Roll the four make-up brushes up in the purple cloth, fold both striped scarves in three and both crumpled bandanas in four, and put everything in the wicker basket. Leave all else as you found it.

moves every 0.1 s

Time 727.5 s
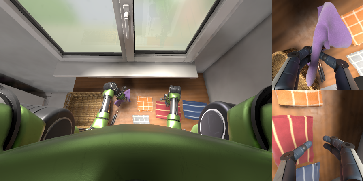C569 R571737322500596529501471596030t500476646i512522647m488523647e552656241 L467731326500599515579509439000t500504640i512493644m488492644e444656245 E500569

L500496509504518504500
L500496509504518504500
L500496510504518504500
L500496511504518504500
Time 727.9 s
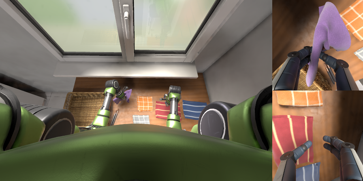C569 R571737322500596529501471596030t500476646i512522647m488523647e552656241 L467730330499598520564516424000t500504640i512493644m488492644e444656248 E500569

L500497511504518504500
L500497511504518504500
L500497511504518504500
L500498511504518504500
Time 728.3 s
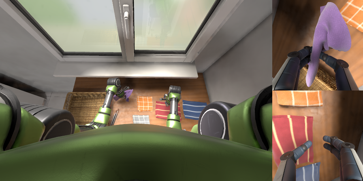C569 R571737322500596529501471596030t500476646i512522647m488523647e552656241 L467729334499597525545522414000t500504640i512493644m488492644e444656252 E500569

L500499511504518504500
L500499512504518505500
L500499512504518505500
L500499512504517506500
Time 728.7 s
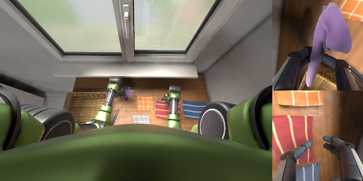C569 R571737321500596529501471596030t500476646i512522647m488523647e552656241 L467729338500596529527528408000t500504640i512493644m488492644e445656255 E500569

L500500512504517506500
L500500511503516505500
L499499509503513504500
L500499507502509503500
